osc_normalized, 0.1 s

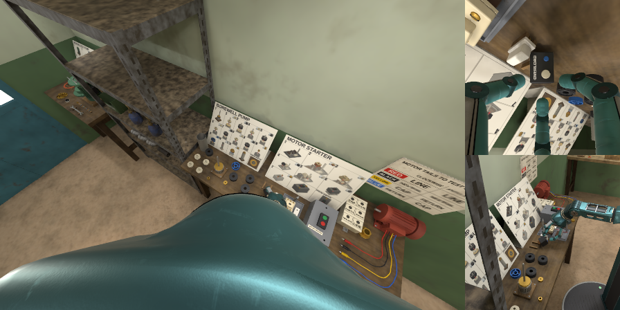R 379 -142 85, 59 11 -80, -1 99 13, 44, tips 0 -36 152, 30 17 153, -17 10 153. Base. Camera 97 11 912, 51 9 -85, 17 -99 0

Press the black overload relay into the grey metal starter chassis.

[0.017, 0.008, -0.013, -0.016, 0.011, -0.014, 0.41, 0.000, 0.000, 0.000, 0.000, 0.000, 0.000, 0.000, 0.000, 0.000, 0.000, 0.000, 0.000]
